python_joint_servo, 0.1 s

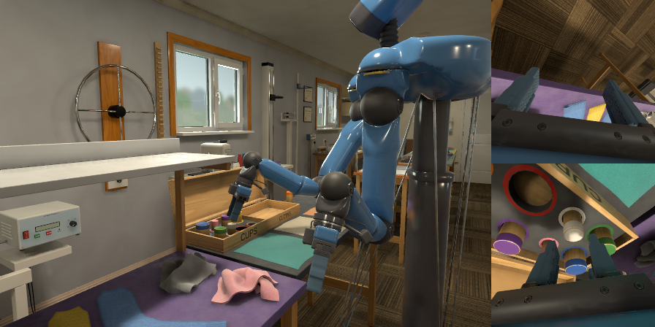R joints -30 26 93 -1 -98 3, 573 67 99, 32 16 -93, -46 89 0, 44. L joints 62 -6 134 0 -103 -62, 252 539 94, 20 37 -91, -4 93 37, 94. Torso joints 631. Base. Camera 236 1239 441, 23 -97 -12, -97 -23 -1
right.servo_j([-0.528, 0.455, 1.624, -0.021, -1.711, 0.044])
right.gripper.move(0.044)
left.servo_j([1.084, -0.104, 2.338, 0.001, -1.798, -1.085])
left.gripper.move(0.094)
torso.move(0.631)
base.move(0.000, 0.000, 0.000)

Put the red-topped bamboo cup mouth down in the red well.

right.servo_j([-0.504, 0.420, 1.699, -0.018, -1.732, 0.047])
right.gripper.move(0.072)
left.servo_j([1.084, -0.105, 2.339, 0.001, -1.798, -1.085])
